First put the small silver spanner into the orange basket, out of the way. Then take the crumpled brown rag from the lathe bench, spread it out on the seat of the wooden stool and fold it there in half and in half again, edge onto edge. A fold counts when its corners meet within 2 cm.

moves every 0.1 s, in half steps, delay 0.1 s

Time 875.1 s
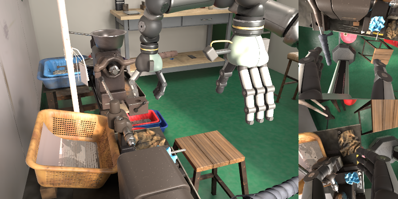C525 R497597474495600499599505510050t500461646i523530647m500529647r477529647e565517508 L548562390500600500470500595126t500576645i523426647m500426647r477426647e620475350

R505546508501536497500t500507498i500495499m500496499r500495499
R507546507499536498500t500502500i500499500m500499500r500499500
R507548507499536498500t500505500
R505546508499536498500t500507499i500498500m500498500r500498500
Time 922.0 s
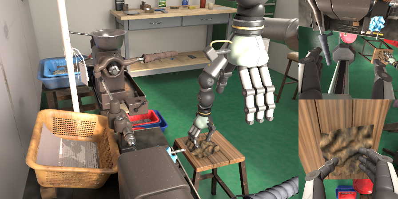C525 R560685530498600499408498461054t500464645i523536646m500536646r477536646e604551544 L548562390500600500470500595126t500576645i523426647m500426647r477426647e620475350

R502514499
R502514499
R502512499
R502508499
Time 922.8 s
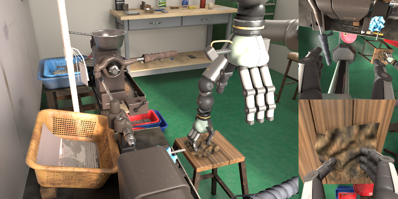C525 R560690530499600500408499461059t500460645i523538646m500537646r477537646e601554543 L548562390500600500470500595126t500576645i523426647m500426647r477426647e620475350

Rt500502500i500498500m500498500r500498500
Rt500505500i500495500m500495500r500495500
hold
R502500499t500505500i500495500m500495500r500495500
Rt500505500i500495500m500495500r500495500
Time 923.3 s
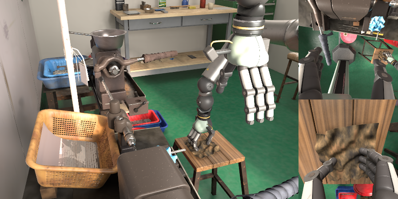C525 R560690530499600500408499461053t500463645i523534647m500534646r477534647e601554543 L549562390500600500470500595126t500576645i523426647m500426647r477426647e620475350

Rt500505500i500495500m500495500r500495500
Rt500505500i500495500m500495500r500495500
Rt500505500i500495500m500495500r500495500
Rt500505500i500495500m500495500r500495500
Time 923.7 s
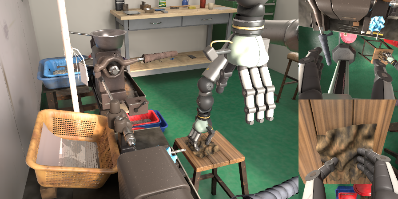C525 R560690530499600500408499461044t500466645i523529647m500528646r477528647e601554543 L548562390500600500470500595126t500576645i523426647m500426647r477426647e620475350

R502502499t500505500i500495500m500495500r500495500
Rt500505500i500495500m500495500r500495500
Ri500495500m500495500r500495500
R502500499t500504500i500495500m500495500r500495500
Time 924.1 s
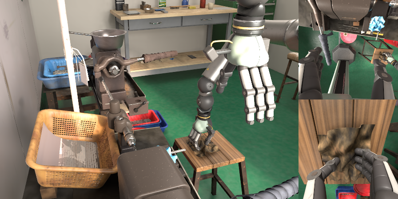C525 R560690530499600500408499461035t500470645i523523647m500523646r477523647e601554543 L549562390500600500470500595126t500576645i523426647m500426647r477426647e620475350

Rt500504500i500495500m500495500r500495500
Rt500504500i500495500m500495500r500495500
R502502499t500504500i500495500m500495500r500495500
Rt500504500i500495500m500495500r500495500
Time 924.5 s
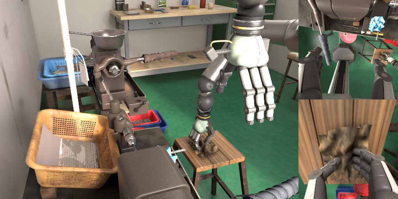C525 R560690530499600500408499461026t500474645i523518647m500517647r477518647e601554543 L548562390500600500470500595126t500576645i523426647m500426647r477426647e620475350

Rt500504500i500495500m500495500r500495500
R501500497t500504500i500495500m500495500r500495500
Rt500504501i500495500m500495500r500495500
R502502499i500495500m500495500r500495500
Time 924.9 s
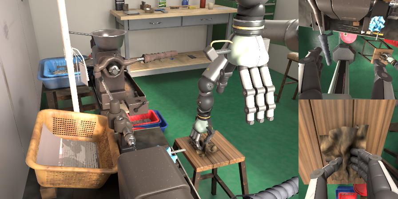C525 R560690530498600500408499461016t500478644i523512647m500512647r477512647e601554543 L548562390500600500470500595126t500576645i523426647m500426647r477426647e620475350

Rt500504501i500495500m500495500r500495500
R502500499t500504500i500495500m500495500r500495500
Rt500505500i500495500m500495500r500495500
Rt500505500i500495500m500495500r500495500
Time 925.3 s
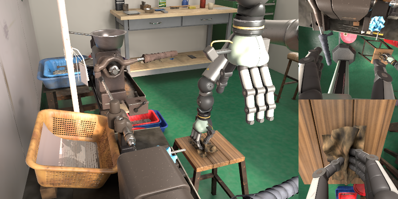C525 R560689530499600500408499461008t500482645i523508647m500507647r477507647e601554543 L549562390500600500470500595126t500576645i523426647m500426647r477426647e620475350

R502502499t500504500i500495500m500495500r500494500
Rt500504501i500495500m500496500
Rt500505501
Rt500501499i500499499m500498499
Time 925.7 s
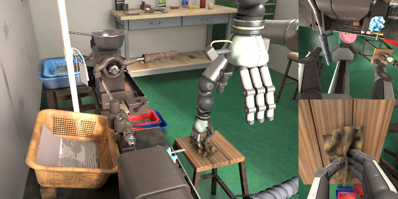C525 R560689530498600500408498461001t500485645i523502647m500504648r477501647e601554543 L549562390500600500470500595126t500576645i523426647m500426647r477426647e620475350

R502502499t500505498i500497499m500494498r500497499
Rt500508496i500496498m500492497r500496498
R502500499
Rt500508497
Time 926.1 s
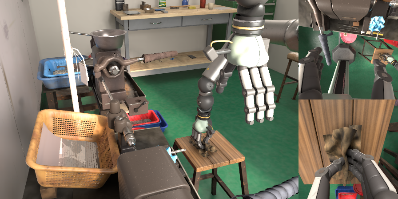C525 R560689530498600500408498461000t500486645i523499646m500504648r477499646e601554543 L548562390500600500470500595126t500576645i523426647m500426647r477426647e620475350

hold
hold
R506494501502500496500
R511490502505500490500
R517480504507500481500
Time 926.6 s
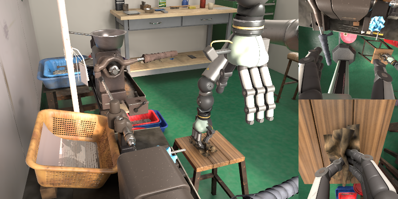C525 R561689530501600501408501461000t500487645i523497645m500504648r477497645e601554543 L548562390500600500470500595126t500576645i523426647m500426647r477426647e620475350

R521472508510500475500
R525464510512500471500
R528462511515500467500
R530462509515500467500
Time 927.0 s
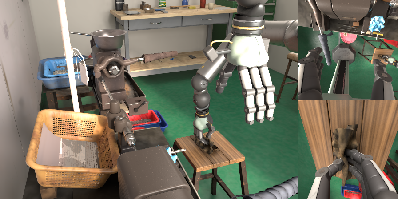C525 R566683533520598509410522462000t500487645i523497645m500504648r477497645e597556541 L548562390500600500470500595126t500576645i523426647m500426647r477426647e620475350

R530466509515500467500
R523480507514500470500
R512500504512500474500
R501522497509500480500
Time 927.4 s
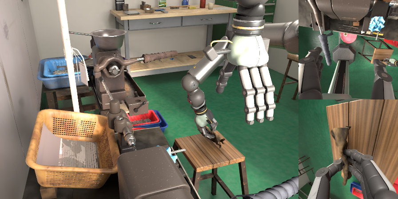C525 R571677535541589518418545465000t500487645i523497645m500504648r477497645e588561536 L548562390500600500470500595126t500576645i523426647m500426647r477426647e620475350

R488536493505500490500
R479534490
R475524487499500506500
R479518490494500516500
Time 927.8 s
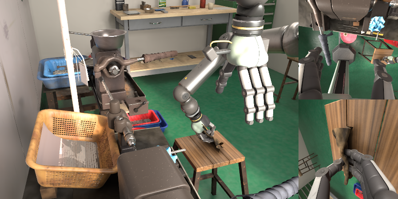C525 R568684533547586521421552467000t500487645i523497645m500504648r477497645e581568529 L548562390500600500470500595126t500576645i523426647m500426647r477426647e620475350

R484510494491500523500
R487504494488500529500
R488502493487500535500
R491502494485500536500
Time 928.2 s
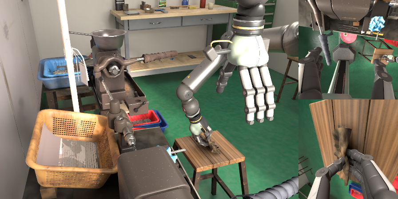C525 R564687532534593515415537464000t500487645i523497645m500504648r477497645e586564534 L548562390500600500470500595126t500576645i523426647m500426647r477426647e620475350

R490500495484500534500
R490500495486500530500
R492500495489500528500
R495500496491500520500
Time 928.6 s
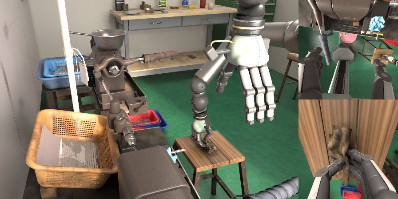C525 R561688530510599505409511461000t500487645i523497645m500505648r477497645e597556541 L549561390500600500470500595126t500576645i523426647m500426647r477426647e620475350

R499498498496500512500
R500498500497500507500
R502498499
hold
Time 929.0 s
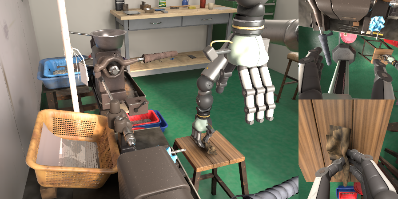C525 R560688530500600500408500461000t500487645i523497645m500505648r477497645e601553543 L548562390500600500470500595126t500576645i523426647m500426647r477426647e620475350

hold
R495498496
R488498493t500504499i500504501m500497498r500504501
Rt500499499i500513501m500505498r500513501
Rt500495500i500518502m500510498r500515501
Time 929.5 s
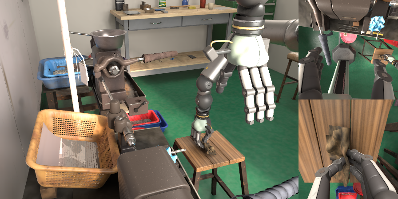C525 R558688529500600500408500461000t500487645i523499645m500505648r477499646e600554543 L548562390500600500470500595126t500576645i523426647m500426647r477426647e620475350

Rm500511498r500516501
Rt500495501i500510501r500510501
Rt500500501i500502500m500502500r500503500
R499498498t500498500i500503500m500503501r500503500
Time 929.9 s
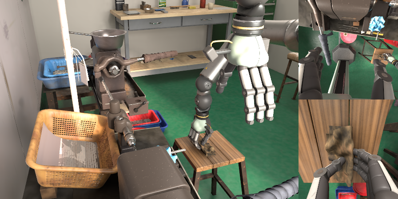C525 R558688529500600500408500461015t500483645i523515647m500515646r477515647e600554543 L548562390500600500470500595126t500576645i523426647m500426647r477426647e620475350

R496498498t500495500i500506500m500505501r500506500
R495496496t500491500i500509500m500509500r500510500
R495496496t500489500i500511500m500511500r500511500
R495496496t500488500i500512500m500512500r500512500
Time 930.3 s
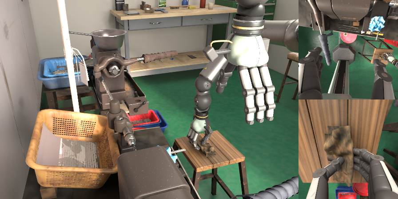C525 R557688529500600500408500461022t500480645i523519647m500519647r477519647e600554543 L548562390500600500470500595126t500576645i523426647m500426647r477426647e620475350

R493498497t500489500i500511500m500510500r500510500
R493498497i500507500r500507500
R494496494
R494496494
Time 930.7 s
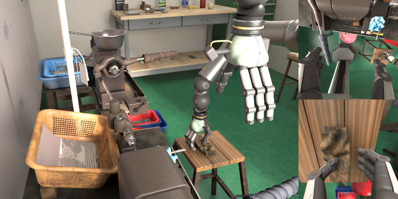C525 R556688528500600500408500461047t500467645i523532647m500532647r477532647e599555542 L548562390500600500470500595126t500576645i523426647m500426647r477426647e620475350

R494496494
hold
hold
R502494499
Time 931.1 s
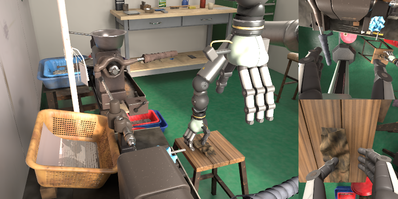C525 R554688527500600500408500461049t500466645i523533647m500533647r477533647e599555542 L548562390500600500470500595126t500576645i523426647m500426647r477426647e620475350

R502486499
R502476499
R503468501
R503466501
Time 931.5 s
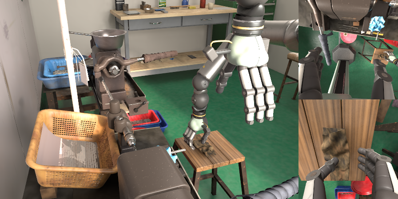C525 R554685527500600500408500461049t500466645i523533647m500533647r477533647e600554543 L548562390500600500470500595126t500576645i523426647m500426647r477426647e620475350

R502474499
R500484500
hold
hold
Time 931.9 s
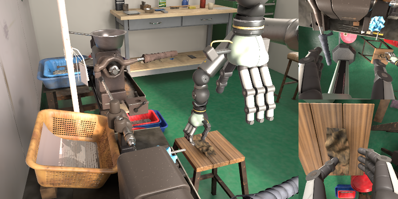C525 R554680528500600500408500461049t500466645i523533647m500533647r477533647e602551544 L548562390500600500470500595126t500576645i523426647m500426647r477426647e620475350

hold
hold
R504496500500494500500t500498500i500502500m500502500r500502500
R504496500500488500500t500495500i500505500m500505500r500505500
R507496500501482502500t500491500i500508500m500509500r500509500
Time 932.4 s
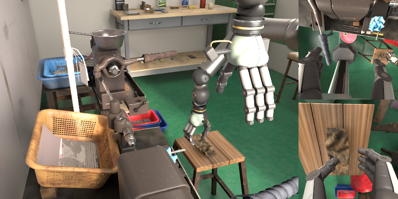C525 R555680528500600500409500458050t500465645i523533647m500533647r477533647e603551544 L548562390500600500470500595126t500576645i523426647m500426647r477426647e620475350

R509496504501474502500t500489500i500511500m500511500r500511500
R512494504502468499500t500488500i500512500m500512500r500512500
R512494504500464500500t500487500i500512500m500512500r500512500
R512494504500464500500t500487500i500512500m500512500r500512500
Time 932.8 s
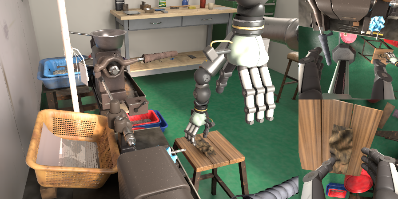C525 R556679528500600500420500440073t500454645i523545647m500545647r477545647e604550544 L548562390500600500470500595126t500576645i523426647m500426647r477426647e620475350

R514494503500464500500t500487500i500512500m500512500r500512500
R513494501500464500500t500486500i500512500m500512500r500512500
R512494504500464500500t500487500i500512500m500512500r500512500
R510494505500462500500t500490500i500512499m500512499r500512499
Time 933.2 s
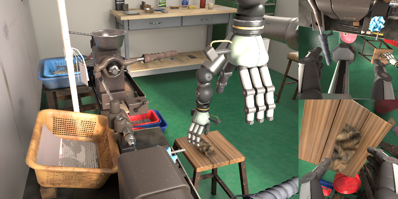C525 R559678529500600500437500423098t500442646i523558647m500558647r477558647e605548545 L548562390500600500470500595126t500576645i523426647m500426647r477426647e620475350

R512494504500464500500t500491500
R513494501500464500500t500492499i500505499
R513494501501464502500t500495499m500502500r500502500
R512494504501464502500e511500502 Le498502504
